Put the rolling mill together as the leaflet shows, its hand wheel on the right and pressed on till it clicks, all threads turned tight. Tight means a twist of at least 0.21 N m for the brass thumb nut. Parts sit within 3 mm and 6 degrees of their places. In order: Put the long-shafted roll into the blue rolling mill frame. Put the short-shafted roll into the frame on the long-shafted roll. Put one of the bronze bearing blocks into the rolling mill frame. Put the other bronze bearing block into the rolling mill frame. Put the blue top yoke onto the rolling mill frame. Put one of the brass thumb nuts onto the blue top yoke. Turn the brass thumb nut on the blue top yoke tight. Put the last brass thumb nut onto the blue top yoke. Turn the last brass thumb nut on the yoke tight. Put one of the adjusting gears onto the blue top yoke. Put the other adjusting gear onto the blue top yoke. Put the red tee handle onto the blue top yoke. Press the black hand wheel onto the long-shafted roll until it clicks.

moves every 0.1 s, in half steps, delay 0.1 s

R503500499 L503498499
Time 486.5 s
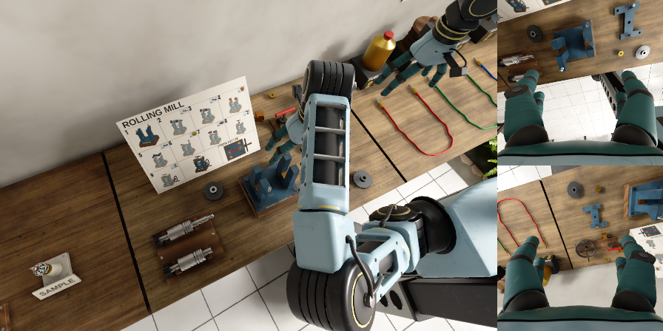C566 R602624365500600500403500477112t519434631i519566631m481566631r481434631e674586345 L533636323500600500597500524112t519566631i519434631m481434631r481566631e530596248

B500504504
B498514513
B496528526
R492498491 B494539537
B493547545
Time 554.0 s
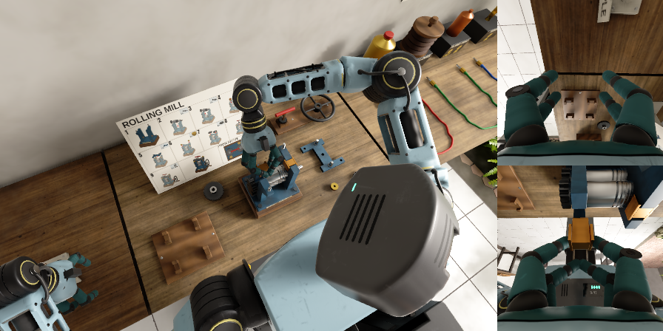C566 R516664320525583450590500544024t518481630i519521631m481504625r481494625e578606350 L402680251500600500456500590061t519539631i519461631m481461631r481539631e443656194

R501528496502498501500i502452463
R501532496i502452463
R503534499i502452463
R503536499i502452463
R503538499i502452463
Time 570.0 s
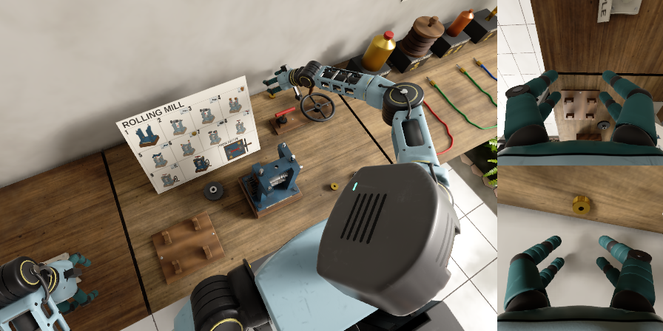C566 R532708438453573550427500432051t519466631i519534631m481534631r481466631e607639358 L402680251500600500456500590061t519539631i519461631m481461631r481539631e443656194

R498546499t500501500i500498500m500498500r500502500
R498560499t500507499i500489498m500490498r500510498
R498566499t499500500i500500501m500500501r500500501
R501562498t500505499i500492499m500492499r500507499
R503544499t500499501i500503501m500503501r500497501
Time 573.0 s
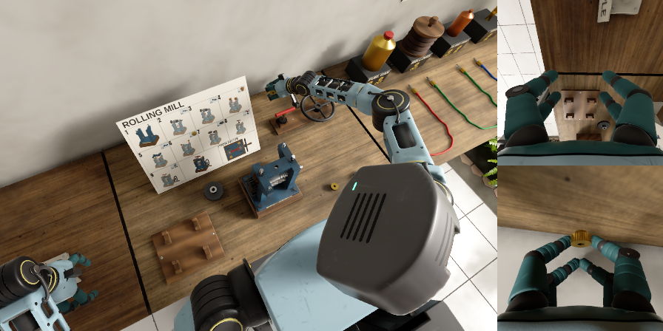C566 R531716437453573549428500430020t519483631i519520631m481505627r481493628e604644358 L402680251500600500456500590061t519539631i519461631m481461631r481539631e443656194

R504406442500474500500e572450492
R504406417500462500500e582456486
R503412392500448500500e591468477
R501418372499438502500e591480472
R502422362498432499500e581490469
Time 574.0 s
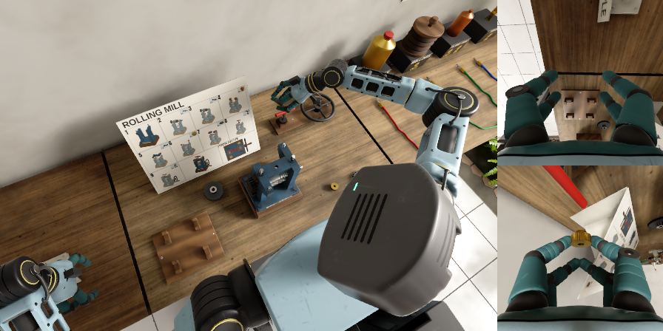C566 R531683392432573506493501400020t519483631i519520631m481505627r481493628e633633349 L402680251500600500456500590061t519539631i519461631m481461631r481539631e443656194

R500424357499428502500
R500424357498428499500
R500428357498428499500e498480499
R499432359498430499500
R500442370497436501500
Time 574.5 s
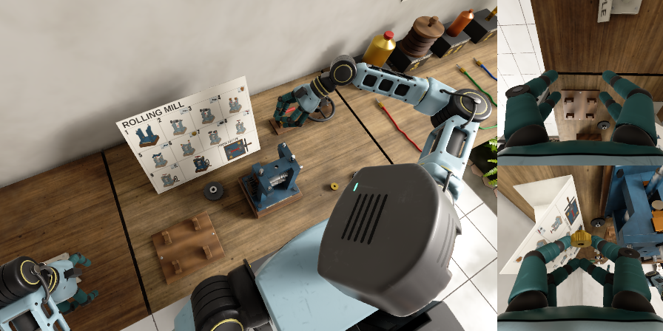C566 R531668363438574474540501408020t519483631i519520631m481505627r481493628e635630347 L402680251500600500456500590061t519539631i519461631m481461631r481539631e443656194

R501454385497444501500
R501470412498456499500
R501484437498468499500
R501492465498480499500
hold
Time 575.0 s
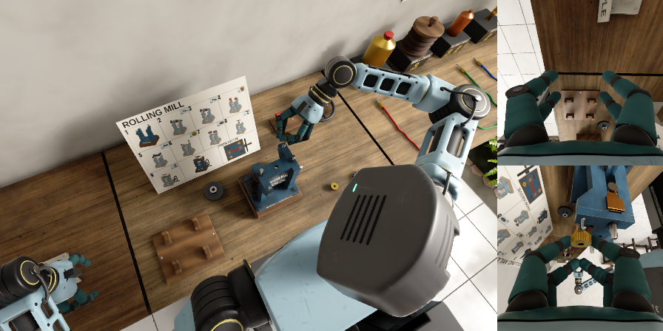C566 R530662345448574457564500423020t519483631i519520631m481505627r481493628e633629349 L402680251500600500456500590061t519539631i519461631m481461631r481539631e443656194

hold
hold
hold
R501504496
R499508496501500498500
R499516496
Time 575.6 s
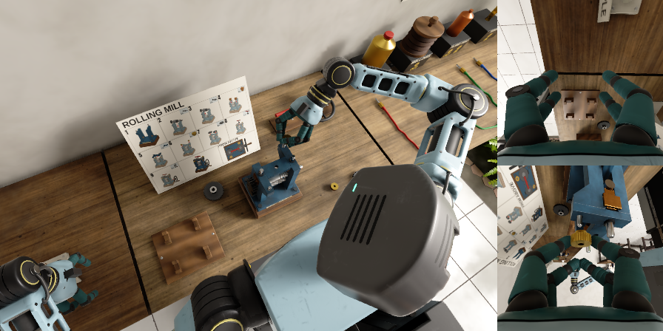C566 R530663344449573455566500425020t519483631i519520631m481505627r481493628e632629349 L402680251500600500456500590061t519539631i519461631m481461631r481539631e443656194

R499520496501500496500
R501524496
R501524498
R503520499
R503516497
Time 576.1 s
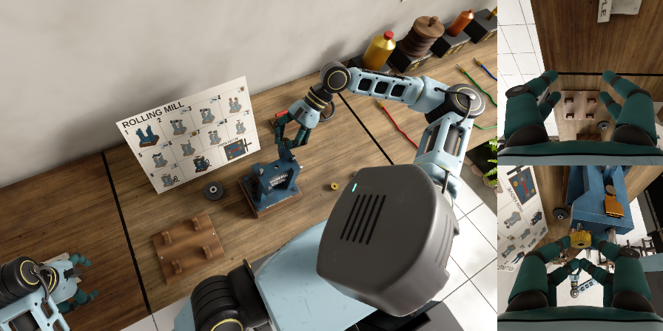C566 R530667344450575456566499425020t519483631i519520631m481505627r481493628e631630349 L402680251500600500456500590061t519539631i519461631m481461631r481539631e443656194

hold
hold
R505500497
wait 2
Rt500508498i500487496m500495498r500505498
Rt500501500i500501500m500499500r500499500
Rt500498500i500502500m500502500r500498500
Rt500496500i500504500m500504500r500496500
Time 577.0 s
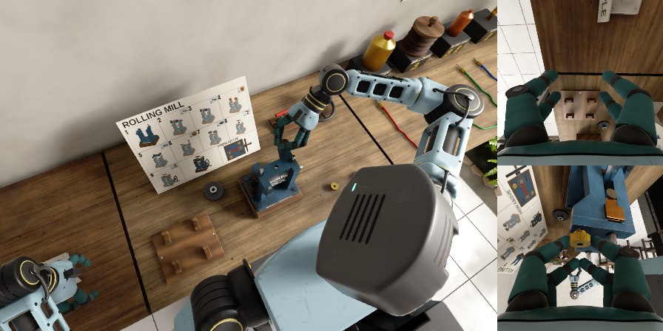C566 R530668344450575456566499425024t519480632i519520632m481506628r481491628e632630349 L402680251500600500456500590061t519539631i519461631m481461631r481539631e443656194

Rt500492499i500509499m500515501r500488501
Rt500492499i500507499m500516502r500486502
Rt500496499i500503499m500515502r500487502
Rt499500500m500509502
R503500499506500496500t500502500i500499500r500495501
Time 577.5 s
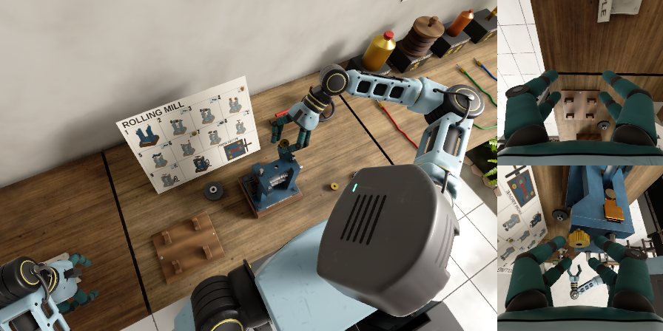C566 R530668344450575456566499425038t519473631i519527631m481523630r481477630e632630349 L402680251500600500456500590061t519539631i519461631m481461631r481539631e443656194

R504500499515500486500m500503501e486478506
R504502499526500471500
R504502501539500456500
R506506502549500444500
R506506502556500438500e407426521
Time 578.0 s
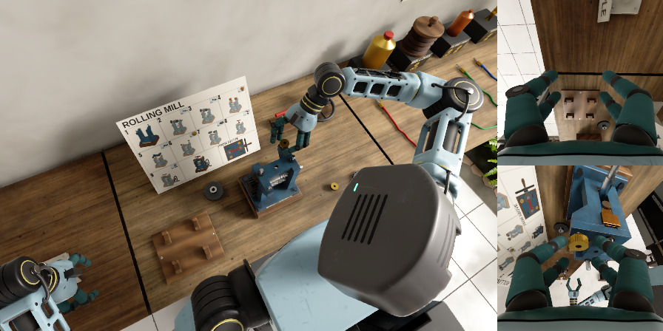C566 R531669344468590471566499425036t519474631i519526631m481525631r481475631e625624352 L402680251500600500456500590061t519539631i519461631m481461631r481539631e443656194

R506506502553500441500t500511500i500489500m500490500r500510500
R506504502546502450500t500503499i500496499m500496499r500504499
R506502502533502464500t500503500i500497500m500497500r500503500
Rt500504500i500496500m500496500r500504500
R504500501509500492500t500503501i500497501
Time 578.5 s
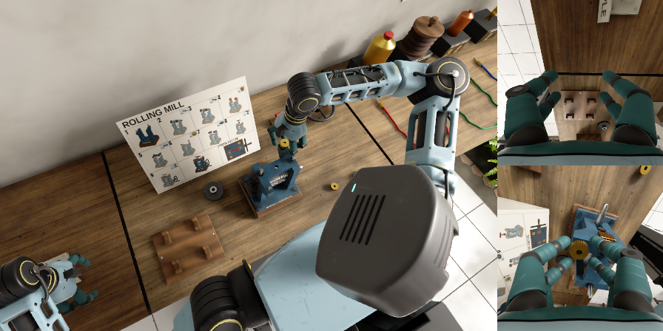C566 R532671345499600498565500424024t519480631i519521631m481520631r481480631e609613354 L402680251500600500456500590061t519539631i519461631m481461631r481539631e443656194

Rt500504500i500496500
R503500499t500505500i500496500m500496500r500504500
Rt500505500i500495500m500496500r500504500
Rt500505500m500496500r500504500
Rt500505500i500496500m500496500r500504500
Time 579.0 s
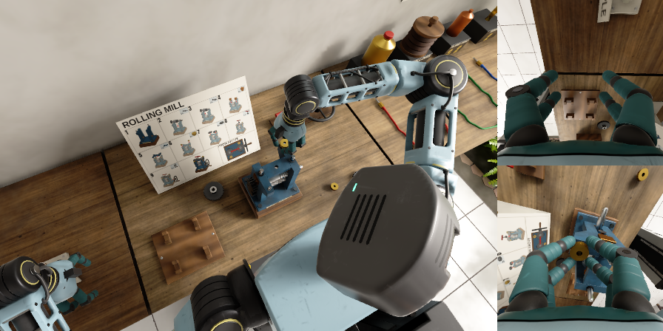C566 R532671346500600500565500424011t519487631i519514631m481514631r481486631e608612354 L402680251500600500456500590061t519539631i519461631m481461631r481539631e443656194

Rt500499500i500495500m500496500r500504500
Rt500502500i500498500m500499500r500501500
Rt500505498i500494498m500495498r500505498
Ri500496498
R503500499500524500500t500506498i500494498m500495498r500505498
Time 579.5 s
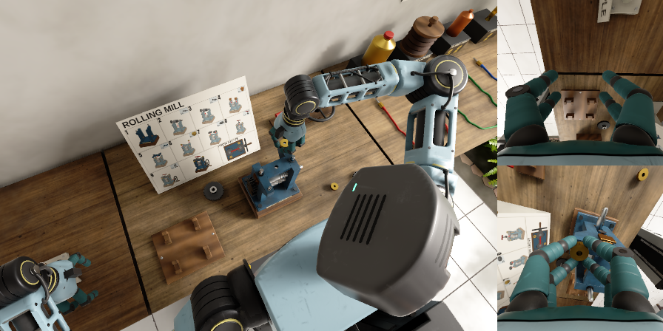C566 R532671346500600500565500424006t519489631i519511631m481509630r481491630e608612354 L402680251500600500456500590061t519539631i519461631m481461631r481539631e443656194

R503500497500570500500t500506498i500494498m500496499r500504499e497484495
R503500497500612500500i500493497m500496498r500504498
R503498497500638500500t500506498i500492497m500495498r500505498
R503498499498646499500t499506497i500492496m500493497r500506497e496480492
R503498499498650499500t499507497i500492496m500492497r500507497
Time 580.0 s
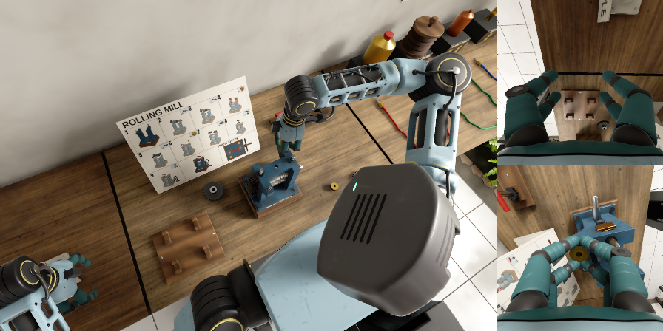C566 R532671346500600500501500400000t519492630i519507629m481506629r481493629e608610353 L402680251500600500456500590061t519539631i519461631m481461631r481539631e443656194

R503498499498650499500t499507497i500491496m500491496r500509496e497474489
R503498497500652500500i500491496
R503498497500650500500t500507497i500490496m500491496r500510496e495472488
R503498497500650500500
R503498497500650500500e496470486
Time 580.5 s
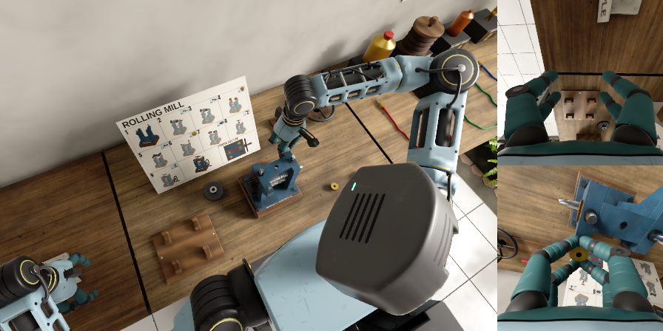C566 R532671346500600500413500450000t519493630i519506629m481504628r481495628e608604351 L402680251500600500456500590061t519539631i519461631m481461631r481539631e443656194

R506498496500650500500i500492496m500494497r500507497
R506498496500650500500t499506498i500493497m500495498r500506498e495468484
R504498495500650500500t499505498i500494497r500505498
R504498495500650500500m500496498r500504498e492468480
R504498495500650500500t500503499i500495498m500496499r500503499
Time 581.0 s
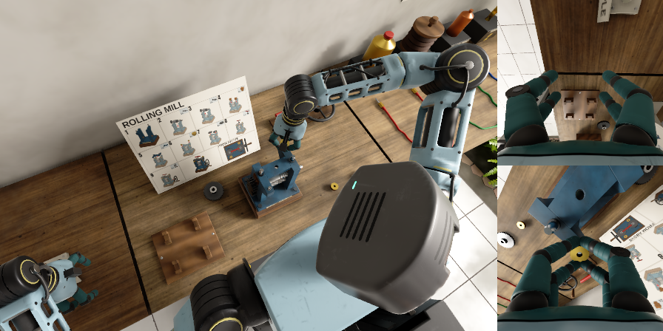C566 R532671346500600500414500551000t519494630i519507630m481505629r481496629e607598348 L402680251500600500456500590061t519539631i519461631m481461631r481539631e443656194

R502498494500650500500t500502499i500496498m500498499r500501499e490466478
R502498494500650500500i500497499
R502500494500652500500t499501499i500497499m500499499r500499500e487462475
R502500494500652500500t499501500i500497499
R502498494500650500500m500497499e491478482
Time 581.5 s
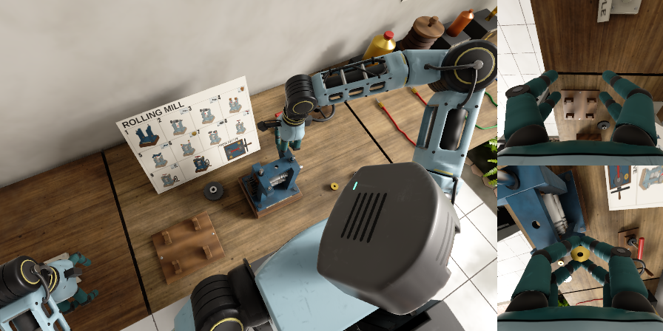C566 R532671346500600500502500600000t519493630i519508630m481507629r481495629e605592343 L402680251500600500456500590061t519539631i519461631m481461631r481539631e443656194

R502498494500650500500t500503499i500494498m500495498r500503499e496492492
R502500494500650500500t500502499i500495498m500495499r500502500
R501500496500650500500t500497500i500500499m500500499r500497501
R501500496500624500500t499493501i500505501m500505501r500492502
R501500496500580500500t499492501i500507501m500507501r500490502
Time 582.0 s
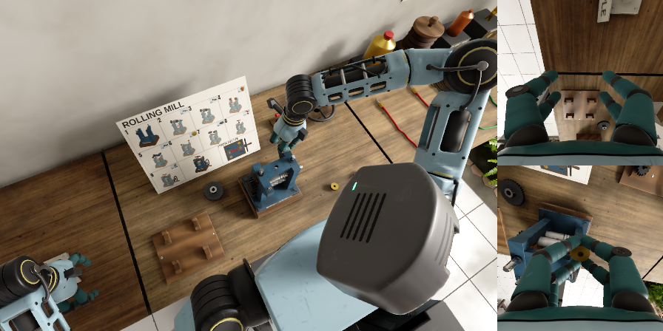C566 R532671346500600500587500549002t519491630i519509630m481509630r481493630e603588340 L402680251500600500456500590061t519539631i519461631m481461631r481539631e443656194

Rt500493501i500507501r500490502
Ri500506501r500495501
Rt500499500
hold
R503498499500492500500i500499500
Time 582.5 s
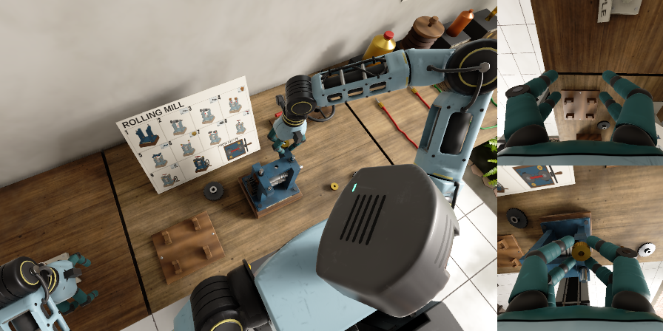C566 R532671346500600500594500534016t519485631i519517631m481515631r481485631e603587339 L402680251500600500456500590061t519539631i519461631m481461631r481539631e443656194

R503498499500450500500
R503498499500402500500
R504500499499364502500e515536530
R504500499499348502500
R504500499499344502500
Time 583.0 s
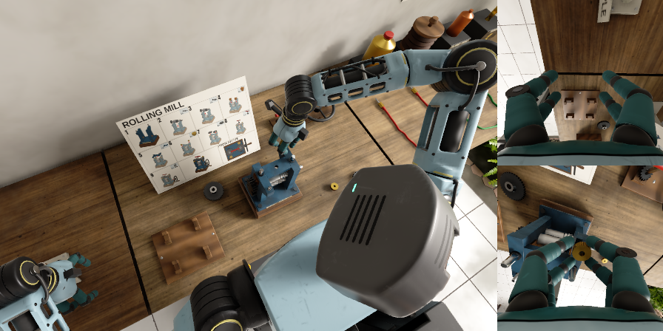C566 R532671346500600499555500583015t518485631i519516631m481515631r481485631e605592344 L402680251500600500456500590061t519539631i519461631m481461631r481539631e443656194

R503500499501342503500e508538526
R503500499502342501500
R503500499502342501500e507530519
R503500499500342500500
R503498499500342500500e505530516
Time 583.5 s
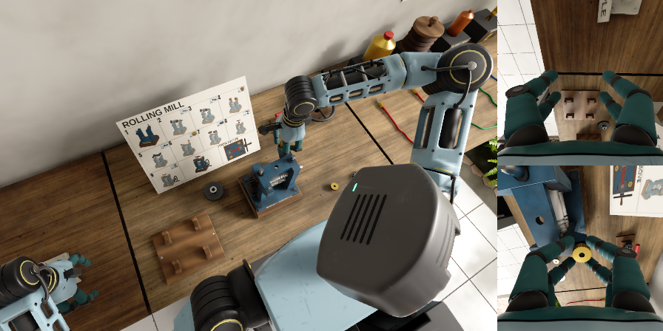C566 R532671345500600500449500586015t518485631i519516631m481515631r481485631e607600348 L402680251500600500456500590061t519539631i519461631m481461631r481539631e443656194

R502500501500342500500
R503500499500342500500e504528514
R503500499500342500500
R503500499500342500500e502526513
R503500499500342500500
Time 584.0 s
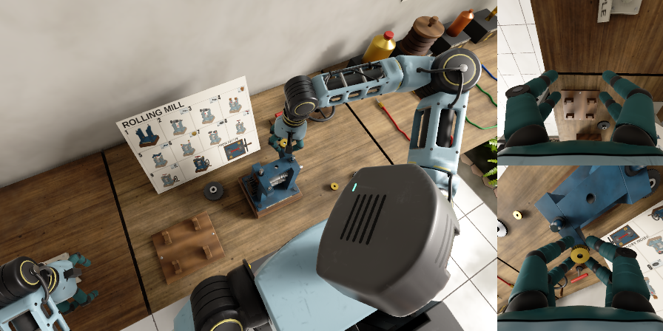C566 R532671345500600500400500493015t518485631i519516631m481515631r481485631e608606352 L402680251500600500456500590061t519539631i519461631m481461631r481539631e443656194

R503500499500340500500e501524511
R503500499500340500500
R503498499500342500500e499520508
R503498499500342500500
R503500499500342500500e499520508
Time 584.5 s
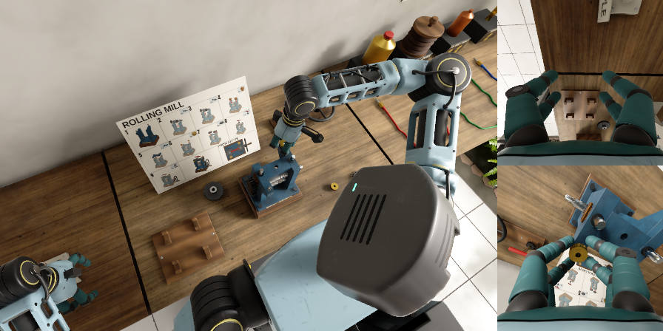C566 R532671345500600500463500407015t518485631i519516631m481515631r481484631e608611354 L402680251500600500456500590061t519539631i519461631m481461631r481539631e443656194

R504500499500342500500
R503500499501342503500t500505500i500494500m500495500r500506500e500520506
R503500499501342503500
R503500499501340503500t500502500m500495500e499514504
R503500499500340500500t500503499i500495498m500495498r500505498
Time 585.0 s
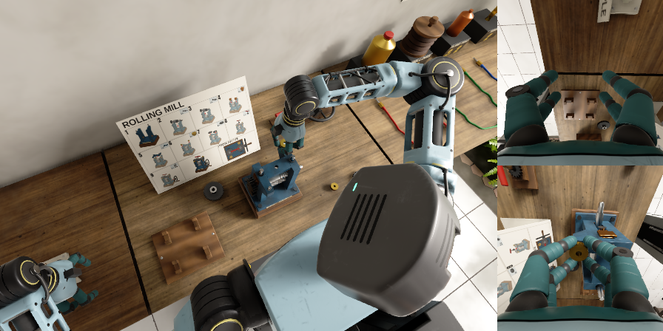C566 R532671346499600500567500426005t519489631i519511631m481511631r481489631e608615355 L402680251500600500456500590061t519539631i519461631m481461631r481539631e443656194

R501498498500356500500t500506498i500490496m500490496r500510496
R501498498500440500500t500510496i500485493m500486494r500515493
R501498496500536500500e501494498
R501498496502612501500
R501498496500648500500t499505498i500490495m500492496r500509495
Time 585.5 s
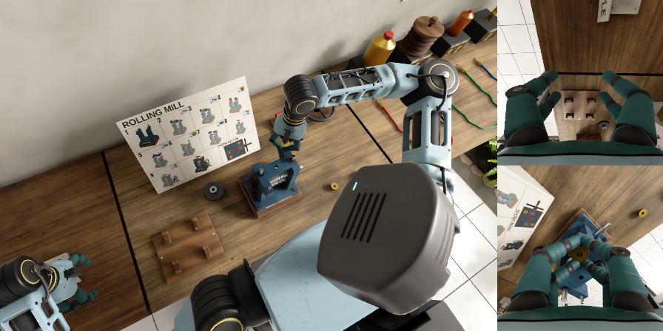C566 R532671346500600500586500449000t519494629i519507630m481506629r481494630e608616355 L402680251500600500456500590061t519539631i519461631m481461631r481539631e443656194

R501498496500658500500t499504498i500492496m500493497r500508496e500478494
R501498496500662500500t499503499i500493497m500494498r500507497
R501498496500662500500i500494497m500495498r500506497e496474492
R501498496500660500500t500503499r500506498
R501498498500660500500i500495498m500496498e494476492
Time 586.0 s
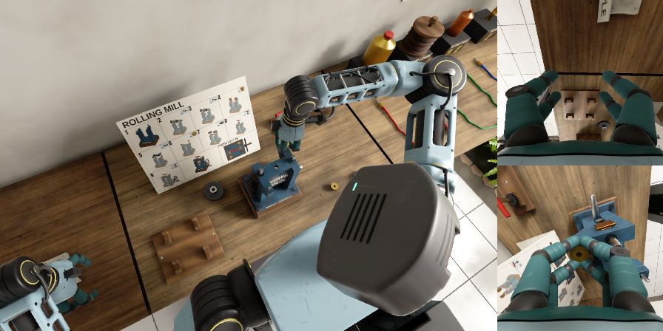C566 R532671346500600500492500400000t519493630i519507630m481506630r481493630e608612354 L402680251500600500456500590061t519539631i519461631m481461631r481539631e443656194

R503498499498658499500t500502499r500505498
R503498497498660499500i500496498m500497499e497472489
R503500497498660499500r500504498
R503500497500660500500m500498499
R506500496500658500500i500496499m500497499e497474489
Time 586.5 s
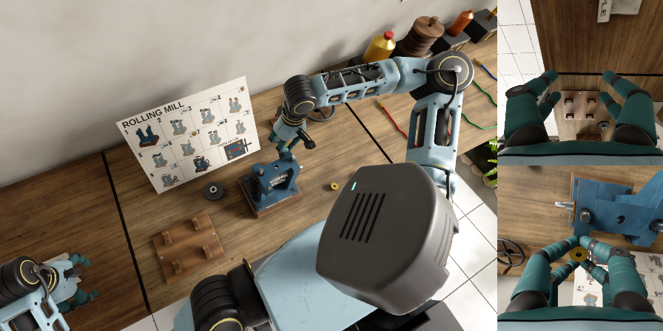C566 R532671346500600500407500464000t519492630i519507630m481506630r481493630e608607352 L402680251500600500456500590061t519539631i519461631m481461631r481539631e443656194

R506498496500658500500i500495498r500505498
R504498495500658500500t499503499m500495498r500506498e496470486
R504498495500660500500
R504498495500660500500m500496498r500505498e495468484
R504498495500660500500i500495498r500504498
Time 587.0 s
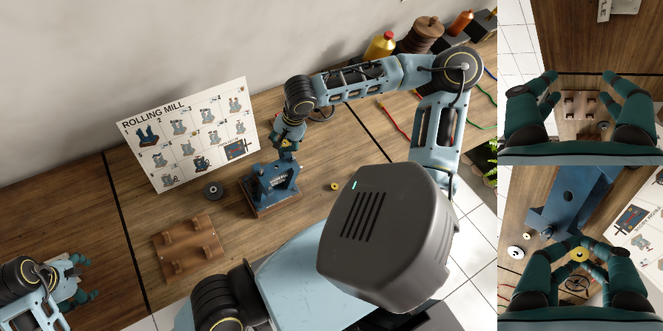C566 R532671346500600500427500568000t519493630i519507630m481507630r481494630e607602350 L402680251500600500456500590061t519539631i519461631m481461631r481539631e443656194

R502500494500658500500t500501500i500496499m500497499r500503499e493466481
R502500494500658500500i500497499m500497499r500502499
R502500494499658502500e490464478
R502498494499660502500t500500501i500497499m500498500r500501500
R501498496500660500500i500498499r500499500e488460473
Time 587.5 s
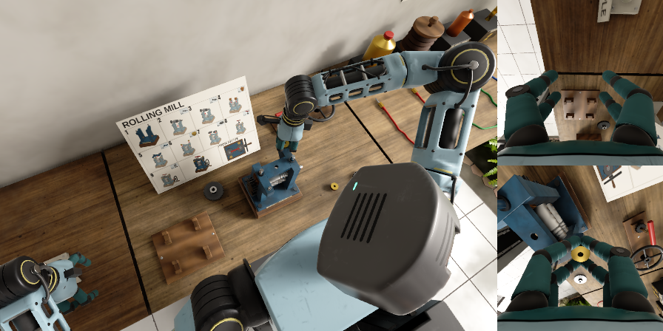C566 R532671346500600500529500596000t519494630i519508631m481508630r481494630e606595345 L402680251500600500456500590061t519539631i519461631m481461631r481539631e443656194

R501500496500660500500t500497500i500500499m500500499r500498500
R501500496500650500500t499494500i500503500m500504500r500494501e483460469
R503500497500608500500t499492500i500506500m500506500r500492501
R505498497500560500500t500494501i500506501m500506501r500492501
Ri500506500m500504500r500495500
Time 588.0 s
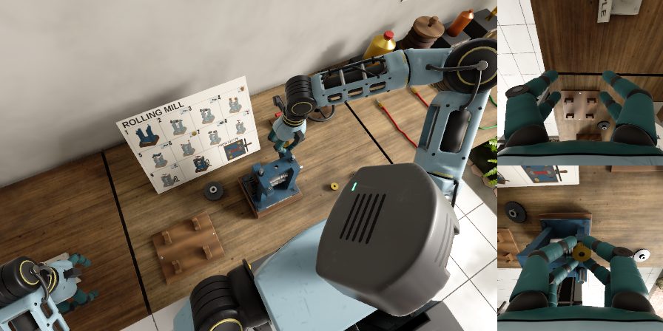C566 R532671346500600500593500537011t518486631i519513631m481514631r481487631e604588341 L402680251500600500456500590061t519539631i519461631m481461631r481539631e443656194

Rm500502500r500498500
R503500499500502500500
Ri500499500
Ri500499500
hold
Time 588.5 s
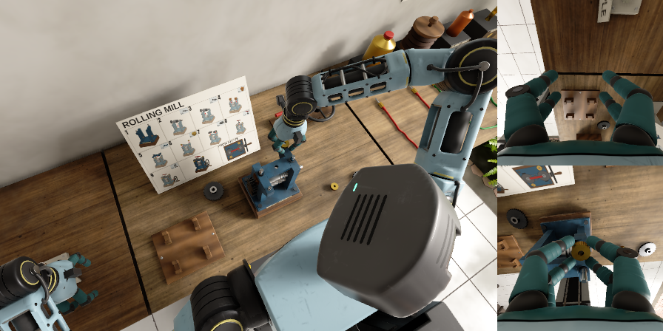C566 R532671346500600500594500534014t519485631i519516631m481515631r481485631e603588340 L402680251500600500456500590061t519539631i519461631m481461631r481539631e443656194

R503500499500472500500
R504500499500426500500
R503500499500380500500e511530525
R504500499500354500500
R503498499499344502500e513536525
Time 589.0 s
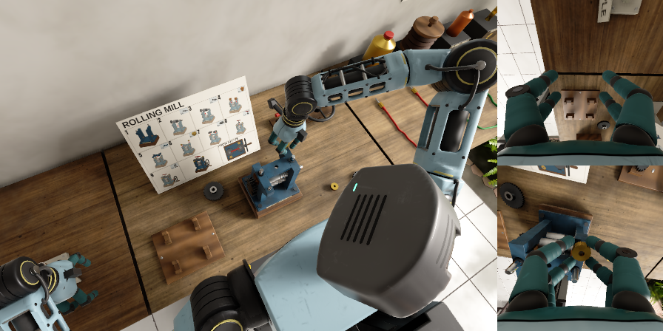C566 R532671346500600500564500577014t519485631i519516631m481516631r481485631e605592344 L402680251500600500456500590061t519539631i519461631m481461631r481539631e443656194

R503498499499342502500
R503498499499342502500
R503500499500342500500e508534521
R503500499500342500500
R503500499500342500500e505528516
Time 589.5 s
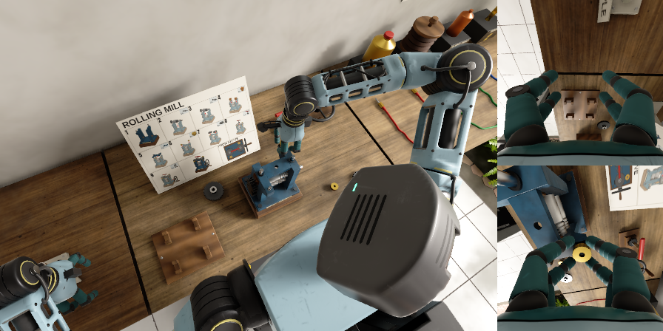C566 R532671345500600500460500592014t519485631i519516631m481516631r481485631e607600348 L402680251500600500456500590061t519539631i519461631m481461631r481539631e443656194

R502500501499342502500
R503500499499342502500e504528514
R504500499500342500500
R504500499500340500500e503524511
R503500499500340500500
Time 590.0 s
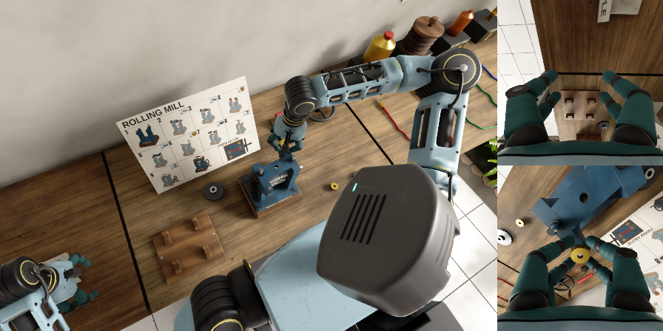C566 R532671345500600500400500504014t519485631i519516631m481516631r481485631e608606351 L402680251500600500456500590061t519539631i519461631m481461631r481539631e443656194

R503500499500340500500
R503500499500342500500e501524511
R503498499499342502500
R503498499499342502500e500518506
R503500499501342503500
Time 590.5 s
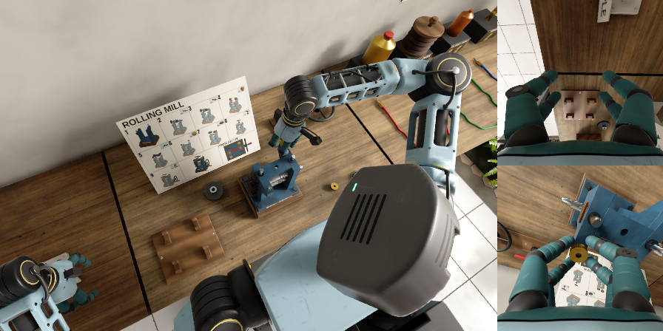C566 R532671345500600499453499412014t519485631i519516631m481516631r481485631e608611354 L402680251500600500456500590061t519539631i519461631m481461631r481539631e443656194

R503500499502342501500
R503500499502340501500e498520508
R502500501502340501500t500505500i500495500m500495500r500505500
R503500499500342500500e498516506
R503500499500342500500t500505500m500495500r500505500
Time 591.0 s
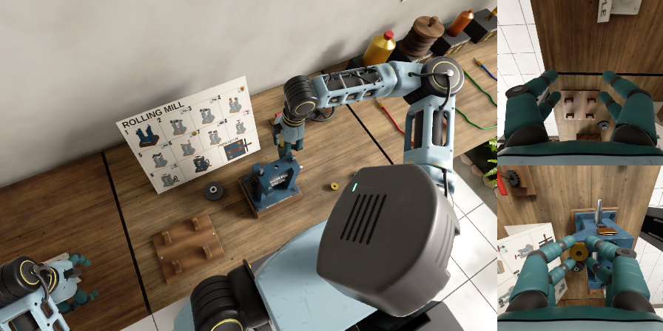C566 R532671346500600500559500419008t519488631i519513631m481513631r481488631e608615355 L402680251500600500456500590061t519539631i519461631m481461631r481539631e443656194

R503498499500342500500t500502499i500498499m500497499r500503499e496516505
R501498498499394502500t499505498i500493497m500492497r500508497
R501500496499488502500t499508497i500487495m500487495r500513495
R501500496500578500500t499509496i500486494m500487494r500513494e501492498
R502498494500634500500m500490495
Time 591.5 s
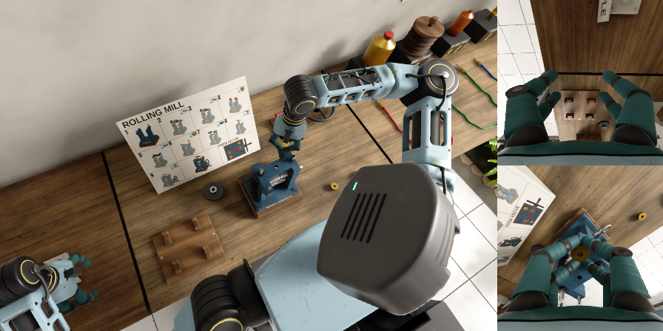C566 R532672346500600499590500457000t519494630i519508630m481506629r481494629e608617356 L402680251500600500456500590061t519539631i519461631m481461631r481539631e443656194

R502498494500654500500t500505498i500491497m500492497r500508497e500478494
R501498496500660500500t500503499i500493498m500494498r500506498
R501498496500660500500i500494498m500495498r500505498e501474492
R501498496501662498500t499502499i500496498m500497498r500504498
R501500496500660500500t499502499i500498499m500498499r500503499
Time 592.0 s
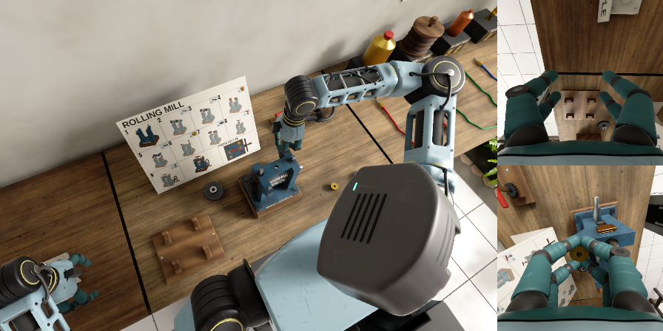C566 R532671346500600500504500400000t519493630i519507630m481506630r481493630e608613354 L402680251500600500456500590061t519539631i519461631m481461631r481539631e443656194

R503500499498660499500t499502500i500499500m500499500r500502500e497474491
R503498499500658500500t500502500m500499500r500501500
R503498497498658499500i500500499m500499500
R503500497500660500500t500501500i500500499m500500501e497478491
R505500497500660500500i500501500r500500499
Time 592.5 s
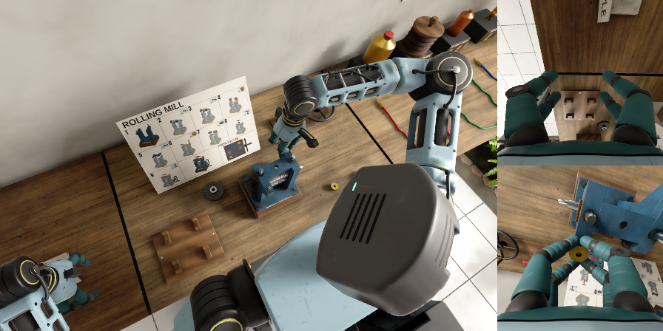C566 R532671346500600500412500453000t519492631i519508630m481507630r481493631e608608353 L402680251500600500456500590061t519539631i519461631m481461631r481539631e443656194

R506500496500658500500m500501500e497472489
R504500495500658500500
R504500495500658500500e496470486
R504500495500658500500r500500501
R502498494499658502500t499499500r500499501e495470484
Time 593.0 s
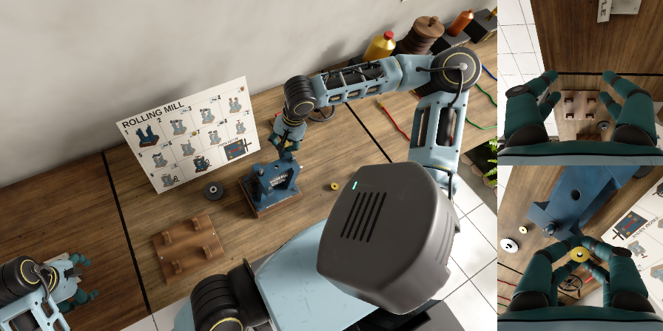C566 R532672346500600500419500559000t519493631i519509631m481509631r481493630e607603350 L402680251500600500456500590061t519539631i519461631m481461631r481539631e443656194

R502498494499658502500
R502500494500660500500e493466481
R501500496500660500500t500499500
R501498496500660500500e488462477
R503498499500658500500t500501500
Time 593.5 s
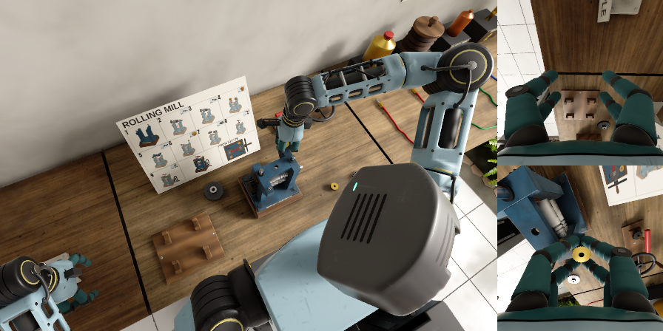C566 R532672346500600500517500599001t519492631i519509631m481511631r481493630e606596346 L402680251500600500456500590061t519539631i519461631m481461631r481539631e443656194

R503498499500658500500t500501500e488460473
R503500499500658500500t500497500i500502500m500500499r500497500
R505500497500632500500t500494500i500505501m500503500r500494501
R505498497500584500500t500493500i500506501m500504500r500493501
R505498497500540500500i500506500m500504500
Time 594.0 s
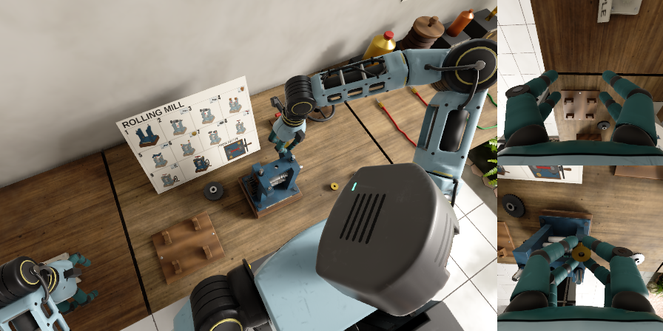C566 R532672346500600500592500540008t519487631i519512631m481513631r481488631e604590342 L402680251500600500456500590061t519539631i519461631m481461631r481539631e443656194

Ri500505500m500502500r500497500
hold
R503500499i500501500
R503500499500492500500i500499500e497496497
R503500499500450500500e502508507
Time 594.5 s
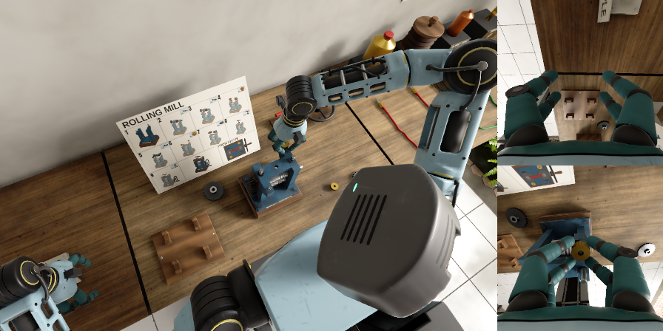C566 R532672345500600499593500535015t519485631i519516631m481515631r481485631e604589341 L402680251500600500456500590061t519539631i519461631m481461631r481539631e443656194

R503500499500402500500
R503500499499364502500e510534526
R503500499499348502500
R503500499501342503500
R503498499501342503500e509538524
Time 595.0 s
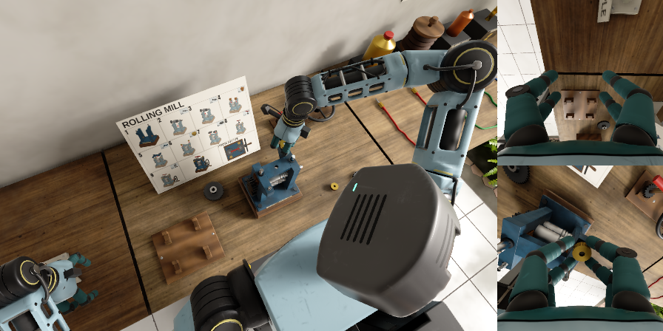C566 R532672345500600499535500594014t519485631i519516631m481515631r481485631e606595346 L402680251500600500456500590061t519539631i519461631m481461631r481539631e443656194

R502498501501342503500
R502498501500342500500e505530518
R504500499500342500500
R503500499500340500500e503528516
R503500499500340500500
